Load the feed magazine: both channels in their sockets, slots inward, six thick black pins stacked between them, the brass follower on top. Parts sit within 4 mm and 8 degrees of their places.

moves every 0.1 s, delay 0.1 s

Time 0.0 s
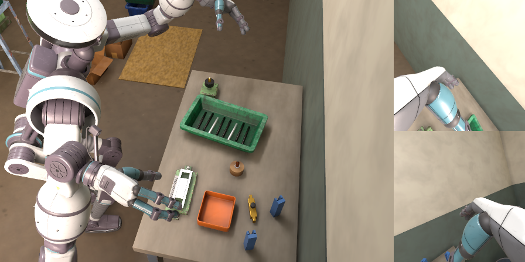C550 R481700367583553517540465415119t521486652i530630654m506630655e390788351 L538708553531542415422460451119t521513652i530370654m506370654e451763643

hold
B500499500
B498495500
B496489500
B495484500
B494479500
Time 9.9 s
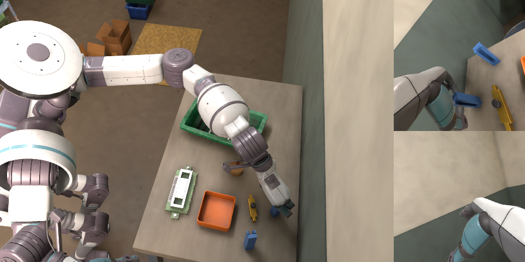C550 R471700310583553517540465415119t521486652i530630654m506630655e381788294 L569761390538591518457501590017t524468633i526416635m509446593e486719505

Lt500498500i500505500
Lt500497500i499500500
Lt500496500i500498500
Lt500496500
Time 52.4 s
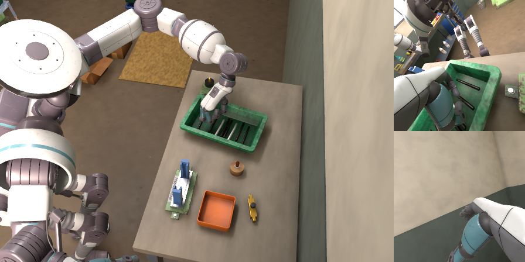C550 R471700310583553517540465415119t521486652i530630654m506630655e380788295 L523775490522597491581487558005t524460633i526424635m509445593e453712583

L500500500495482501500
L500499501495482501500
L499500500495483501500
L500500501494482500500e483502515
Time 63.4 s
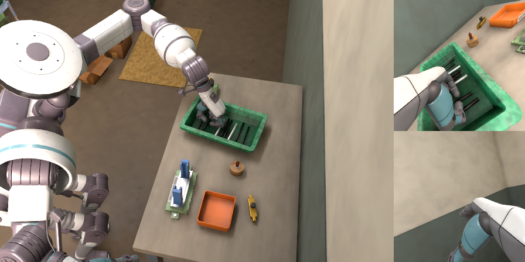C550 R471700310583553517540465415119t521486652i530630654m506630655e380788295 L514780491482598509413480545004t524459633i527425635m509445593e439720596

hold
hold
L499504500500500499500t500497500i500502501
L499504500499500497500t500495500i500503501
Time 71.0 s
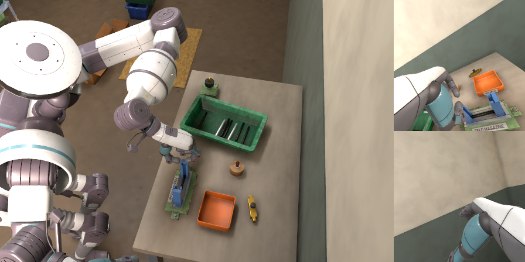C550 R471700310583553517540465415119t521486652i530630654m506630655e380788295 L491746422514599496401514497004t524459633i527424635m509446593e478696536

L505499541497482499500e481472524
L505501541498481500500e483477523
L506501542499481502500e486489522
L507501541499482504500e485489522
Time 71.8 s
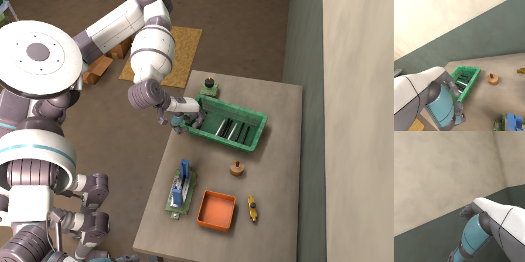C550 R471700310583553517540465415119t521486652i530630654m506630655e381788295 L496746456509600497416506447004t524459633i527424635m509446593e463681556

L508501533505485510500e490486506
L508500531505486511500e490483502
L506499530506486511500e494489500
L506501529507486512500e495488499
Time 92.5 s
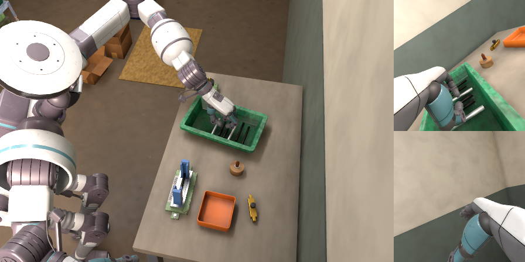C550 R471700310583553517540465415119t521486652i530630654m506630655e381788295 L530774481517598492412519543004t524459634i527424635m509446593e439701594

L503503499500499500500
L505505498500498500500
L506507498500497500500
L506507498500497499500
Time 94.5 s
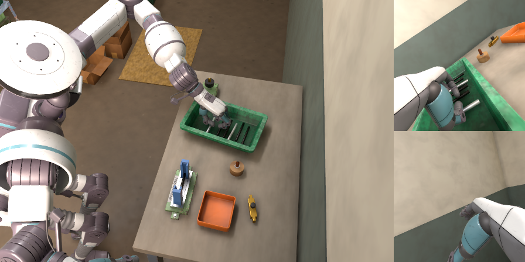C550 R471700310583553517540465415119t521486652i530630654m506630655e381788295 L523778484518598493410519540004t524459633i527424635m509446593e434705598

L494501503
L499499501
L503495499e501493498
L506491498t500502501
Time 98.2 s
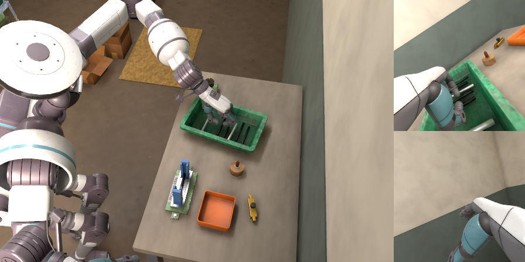C550 R471700310583553517540465415119t521486652i530630654m506630655e381788295 L528775484517598492409519537004t524459634i527424635m509446593e436703596

L499513500
L500511500
L500509500
L500505500
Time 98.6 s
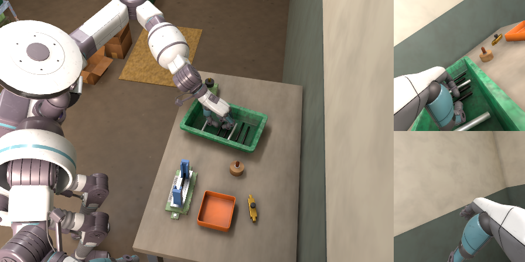C550 R471700310583553517540465415119t521486652i530630654m506630655e381788295 L527780484518598493410519538004t524459634i527424635m509446593e436706597

hold
Lt500502501
hold
Lt500500501i500501500
L501503500501500501500t500497501i500504500
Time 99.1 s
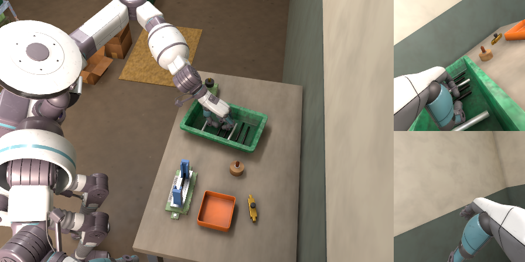C550 R471700310583553517540465415119t521486652i530630654m506630655e381788295 L527781484518598493410519538003t524458632i527424635m509446593e436706597

L501503500501500502500
L502503500501500503500t500497501i500505500
L501503500501500503500t500497501i500505501
L501503500501500503500
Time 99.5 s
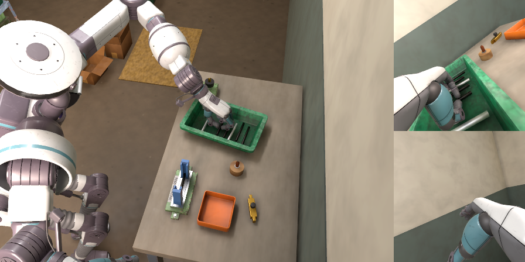C550 R471700310583553517540465415119t521486652i530630654m506630655e381788295 L527781484515599494409516539000t524455633i527428635m509446593e437705596

L500504500501500503500t500501499i500500499
Lt501499498i501502498m500500498
Lt501498498m500501496
L500500500t501497499e501495498
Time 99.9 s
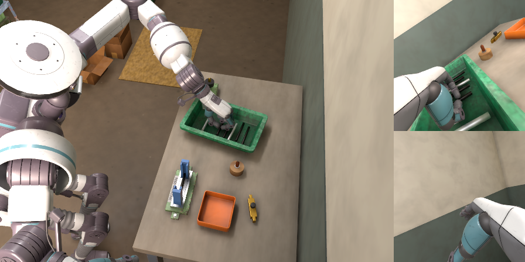C550 R471700310583553517540465415119t521486652i530630654m506630655e381788295 L527781484513599495409514539000t524455633i527430635m509446592e438704595

L499494500i500503499m500500496e500489497
L499481499501500501500t500496498i500504498m500500496e498486498
L499467498t501496498m500500496e495483500
L497455496500500500500i501504498m500500496e493477499
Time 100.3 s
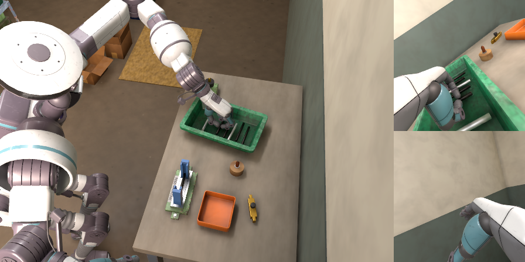C550 R471700310583553517540465415119t521486652i530630654m506630655e381788294 L527777484512599495409513539000t524455633i527430635m509446587e438701594

L495450493499500499500m500500496e492475498
L491450485498498495500m500500496e493478498
L487455476497497491500m500499497e497485497
L481468466495496489500e505494494
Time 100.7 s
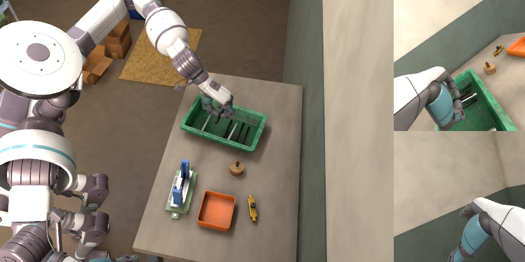C550 R471700310583553517540465415119t521486652i530630654m506630655e381788294 L525757481515599494409516537000t524455633i528430635m509446582e435691594

L476481458495495488500m500498498e515499489
L474492453495495489500e525501481
L475499450495495491500e533499472
L475501450496495495500e538497463
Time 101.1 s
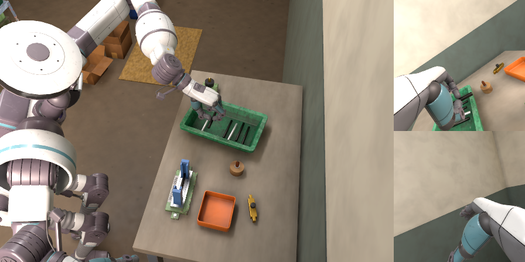C550 R471700310583553517540465415119t521486652i530630654m506630655e381788294 L516747464531594488410534529000t524455633i528430635m509444579e440690589

L475500450498495498500e540491455
L476500450500495502500e539484448
L476500449501496505500e536481443
L477500449502495507500e533480438
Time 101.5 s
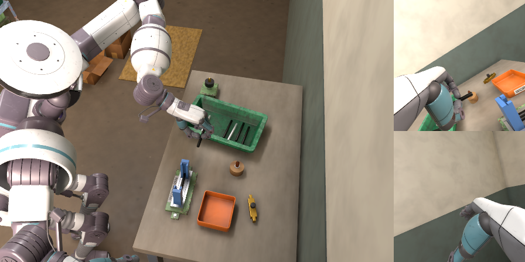C550 R471700310583553517540465415119t521486652i530630654m506630655e381788294 L507748446536592487410538522000t524455633i528430635m509444579e456686570

L477499449503495509500e529480435
L477500450503496509500e524483435
L477501452503497507500e520487439
L481506462e516496451
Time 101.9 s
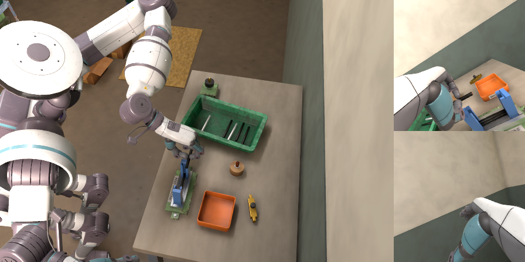C550 R471700310583553517539465415119t521486652i530630654m506630655e381788294 L496748424527596492405528516000t524455633i528430635m509444579e469678543

L487510474e511500466
L494509488500500501500
hold
hold
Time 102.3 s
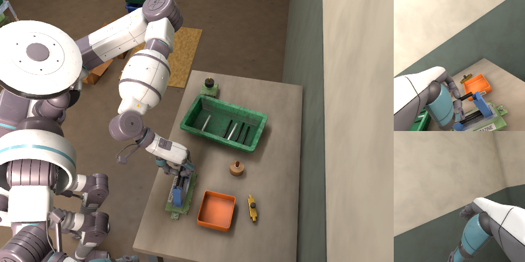C550 R471700310583553517540465415119t521486652i530630654m506630655e381788295 L488751410522597495404523515000t524455633i528430635m509444579e473677527

L500499500
hold
hold
L501505500
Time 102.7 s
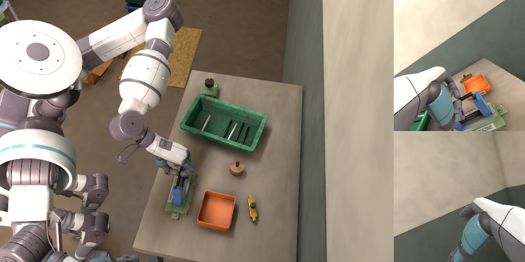C550 R471700310583553517540465415119t521486652i530630654m506630655e381788295 L488751410522598495404522515000t524455633i528430635m509444579e473677528

L501510500500501500500
L500512500501502500500
L500512500
L500516500e503506496
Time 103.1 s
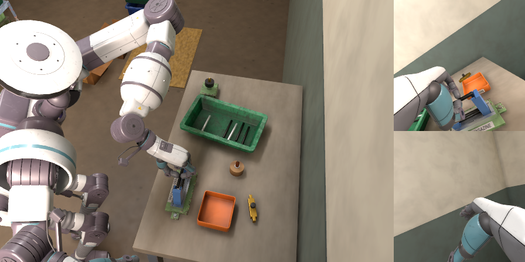C550 R471700310583553517540465415119t521486652i530630654m506630655e381788295 L488755410522598495404522516000t524455633i528430635m509444579e474679527

L500522500
L500525500
L500526500
L500521500e505511496
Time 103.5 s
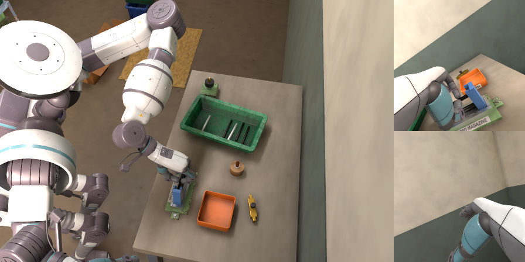C550 R471700310583553517540465415119t521486652i530630654m506630655e381788295 L488763410522598496404522517000t524455633i528430635m509444579e477684526

L500513500e502504496
L499506500e501501499
Le501502500
hold
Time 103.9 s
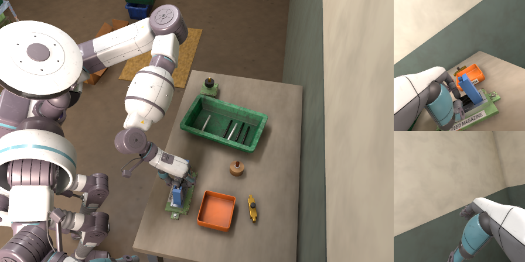C550 R471700310583553517540465415119t521486652i530630654m506630655e381788294 L488770410522598495404522517000t524455633i528430635m509444579e478687524

hold
hold
hold
Lt500498499i500502499
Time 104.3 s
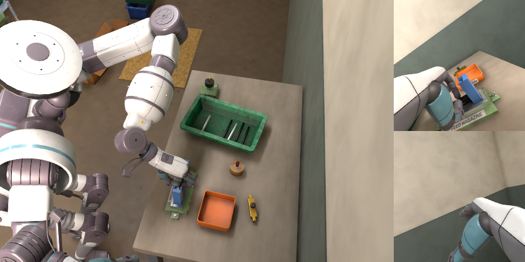C550 R471700310583553517540465415119t521486652i530630654m506630655e381788295 L488770410522598495404522517000t524455633i528430635m509444579e478688524

Lt500501500i500501500
Li500499500
Lt500501500
Lt500502500i500498500
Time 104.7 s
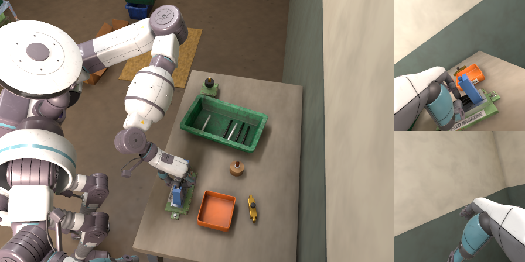C550 R471700310583553517540465415119t521486652i530630654m506630655e381788295 L488770410522598495404522517000t524455633i527430635m509444579e478688524

Li500498500
Lt500503500i499496500m500500501
Lm500501507
Lm500502509
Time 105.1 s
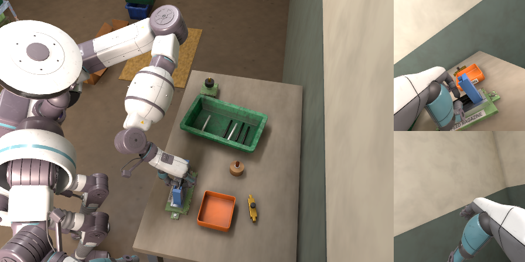C550 R471700310583553517540465415119t521486652i530630654m506630655e381788295 L488770410522598495404522517002t524458633i527426635m509444579e478688524

Li500499500m500502509
Lm500500507
hold
L501496500m500499503
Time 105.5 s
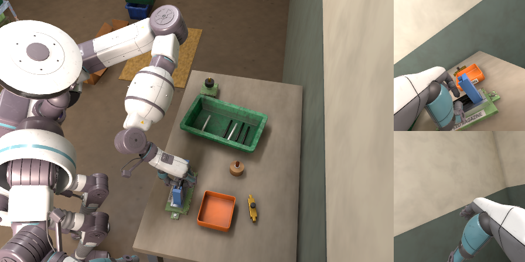C550 R471700310583553517540465415119t521486652i530630654m506630655e381788295 L488770410522598495404522517003t524459633i527425635m509446591e478688524

L501489500
L501477500e494486505
L501465501500500499500e490477508
L504457507499501498500e486477517
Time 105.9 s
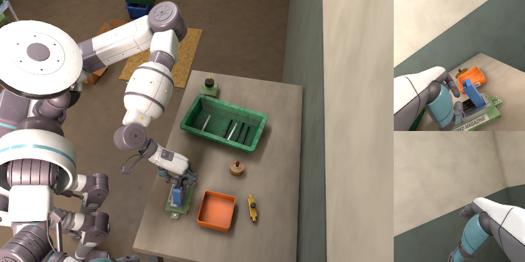C550 R471700310583553517540465415119t521486652i530630654m506630655e381788295 L489765410522598495404522517004t524459633i527425635m509445593e477685525

L509456515498502496500e483480529
L515466527498503494500e482489542
L522482539497503492500e481502553
L526495546496504491500e479514561
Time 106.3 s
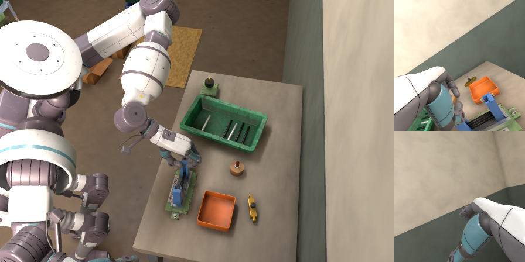C550 R471700310583553517540465415119t521486652i530630654m506630655e381788295 L494747417529596492406530519004t524459633i527425635m509445593e470677537

L527501548497504492500e477520562
L527501547498504493500e474521559
L527501546498504495500e470519555
L527500546499504497500e467515550
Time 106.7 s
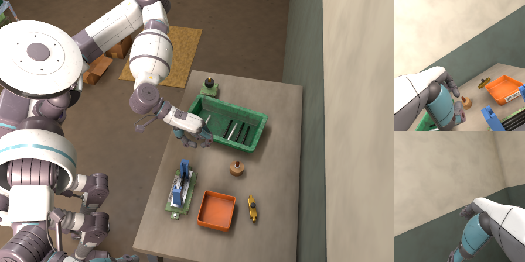C550 R471700310583553517540465415119t521486652i530630654m506630655e381788295 L506746437538591486412541523004t524459633i527425635m509445593e461684563

L528500547501504500500e466512545
L528500546502504502500e467510539
L529500546502504504500e468503531
L529501545503504507500
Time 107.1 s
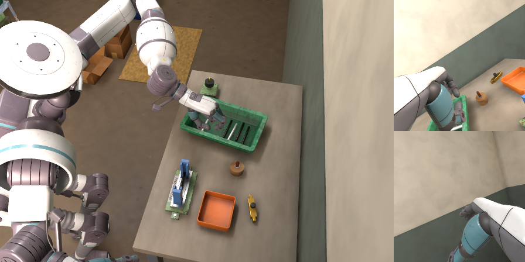C550 R471700310583553517540465415119t521486652i530630654m506630655e381788295 L517746454538592486413540528004t524459633i527425635m509445593e447689582

L529503545504503509500
L527514540504503510500
L522529532504503509500e495503505
L516542522504503507500e503509501
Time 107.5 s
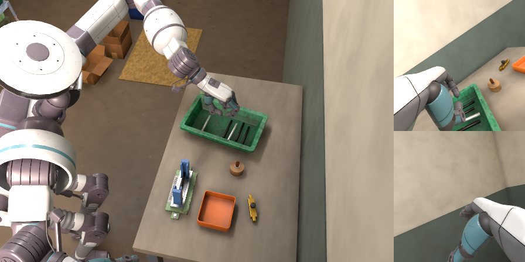C550 R471700310583553517540465415119t521486652i530630654m506630655e381788295 L530750475524596489410526536004t524459633i527424635m509445593e437689591

L510549514502502505500e508519500
L506547508e509522500
L502538504
L500524502501500500500
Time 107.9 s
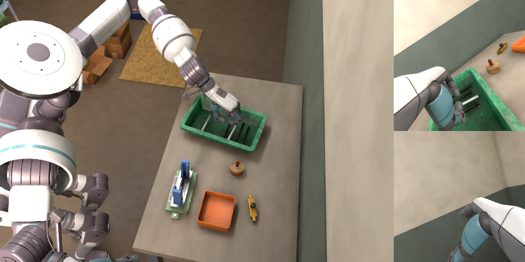C550 R471700310583553517540465415119t521486652i530630654m506630655e381788294 L534770480518598491410520539004t524459633i527424635m509445593e440695591

L500511501
hold
hold
L499500500
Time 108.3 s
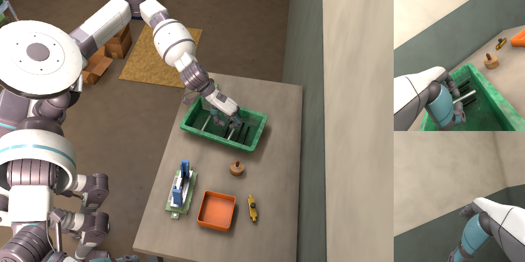C550 R471700310583553517540465415119t521486652i530630654m506630655e381788295 L534774481517598492410519539004t524459633i527424635m509445593e441698591

hold
hold
L501505500
L501510500500501500500
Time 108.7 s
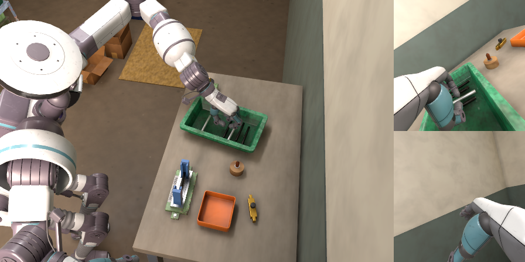C550 R471700310583553517540465415119t521486652i530630654m506630655e381788295 L534774481518598492410519539004t524459633i527424635m509445593e441699591

L500513500
L500513500
L499509500
L498504501
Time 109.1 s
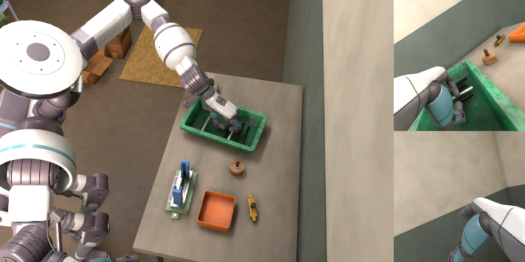C550 R471700310583553517540465415119t521486652i530630654m506630655e381788295 L534780481517598492410519540004t524459633i527425635m509445593e442702592

L496501502
L496502502
L497503501
L498504501e499500501
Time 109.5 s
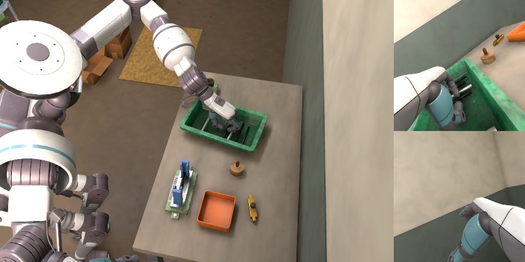C550 R471700310583553517540465415119t521486652i530630654m506630655e381788295 L532780481518598492410519540004t524459633i527425635m509445593e441703592

Lt500501501e499499501
hold
L500503500
Lt500503502
hold
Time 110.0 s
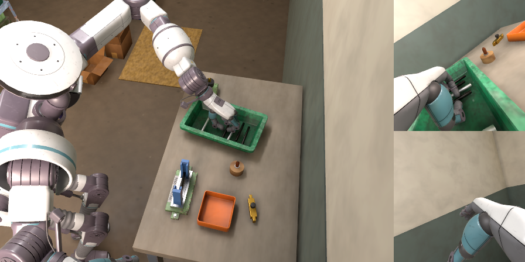C550 R471700310583553517540465415119t521486652i530630654m506630655e381788294 L532781481517598492410519540002t524457632i527425635m509445593e441703593

Lt500501501i500501500
L500503500500500501500t500497501i500504500
L500503500501500502500
L501503500501500502500t500497501i500499500
L501503499501500503500t500497501
L501503500501500503500
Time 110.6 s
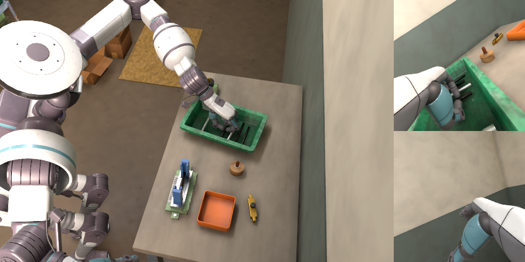C550 R471700310583553517540465415119t521486652i530630654m506630655e381788294 L532781481515599493410517540000t524454632i527427635m509445593e441701592

L502503500501500503500t500497501
L501503500501500502500t500497500
L501503500t500501500
L500499500t500500499i500501500m500500499
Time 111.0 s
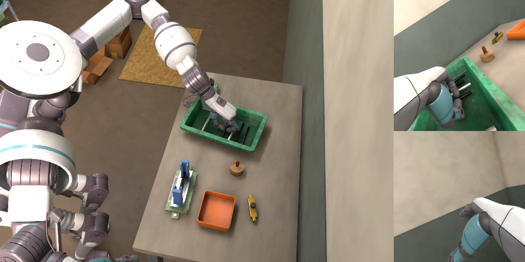C550 R471700310583553517540465415119t521486652i530630654m506630655e381788294 L532781481512599494409513540000t524451633i527426634m509445593e442700590

L500493500t500498498i500503499m500500496e500491497
L500481499t501497498
L499468498m500500496
L497455496500500499500t501496498i501503499m500500496e492476498
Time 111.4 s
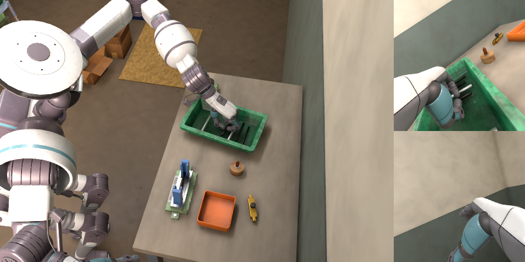C550 R471700310583553517540465415119t521486652i530630654m506630655e381788294 L532777481511599495409513540000t524452633i527426634m509445589e442697590

L495449492500500498500m500500496e491474498
L490449485498498495500m500500496
L485456478496497492500m500500496e496499502
L479468468495496489500i500504498m500500496e504508500
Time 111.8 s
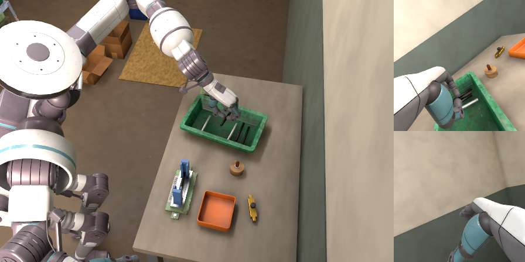C550 R471700310583553517540465415119t521486652i530630654m506630655e381788295 L530757478515599493409517539000t524451633i527426635m509445584e438688590

L474482460495495488500e514509492
L471492453495495489500m500499497e523506483
L470499452495494491500e529503476
L471500451496495495500e534497465
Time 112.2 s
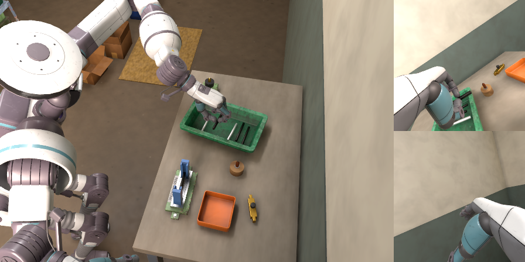C550 R471700310583553517540465415119t521486652i530630654m506630655e381788294 L520748462531594488411534531000t524451633i527426635m509445580e443691587

L472501452498495498500e537493457
L473500452500495502500e537487449
L473500451501495505500e535483444
L473499451502494507500e532479439
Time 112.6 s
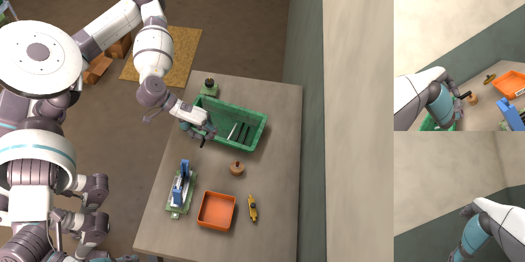C550 R471700310583553517540465415119t521486652i530630654m506630655e381788294 L507748442536592487410538522000t524451633i527426635m509444579e458688570

L473499451503494509500e528479437
L473500451503496509500e523481437
L475502454502497507500e519487441
L480506463501498504500e515495453
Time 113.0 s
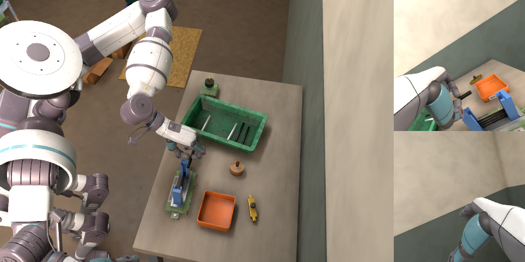C550 R471700310583553517539465415119t521486652i530630654m506630655e381788294 L495748421526596493405526516000t524451633i527426635m509444579e469680543

L485511475e510499467
L492508488e505501482
hold
hold
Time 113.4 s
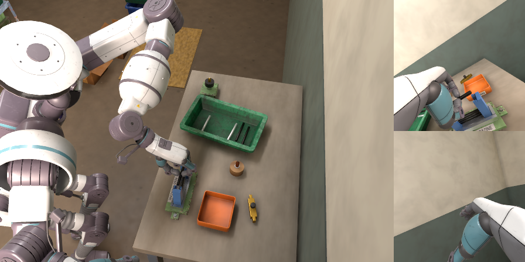C550 R471700310583553517540465415119t521486652i530630654m506630655e381788294 L488751410522597494404523514000t524451633i527426635m509444579e474678528

hold
hold
hold
L500506500504500500500
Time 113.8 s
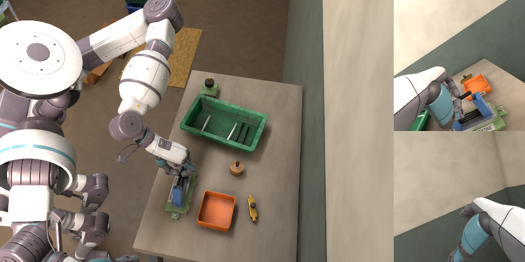C550 R471700310583553517540465415119t521486652i530630654m506630655e381788294 L488751410522597494404523514000t524451633i527426635m509444579e474678528

L499511500507500499500
L499514499508500499500
L499515499506500499500
L499522499e505507487
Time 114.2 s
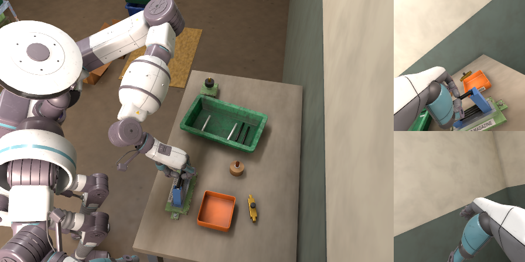C550 R471700310583553517540465415119t521486652i530630654m506630655e381788294 L488755410523597502404523516000t524451633i527426635m509444579e475678523

L499527500e506511490
L500524500
L500518500
L500509500
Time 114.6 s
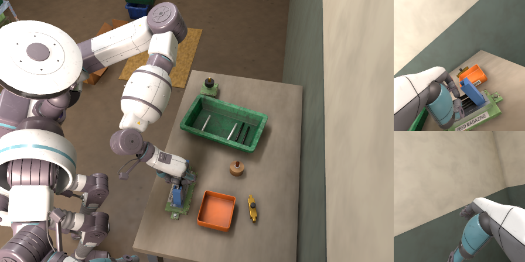C550 R471700310583553517540465415119t521486652i530630654m506630655e381788295 L488765410524597504404523517000t524452633i527426635m509444579e477682519

hold
hold
hold
L500500500t500497499i500503499
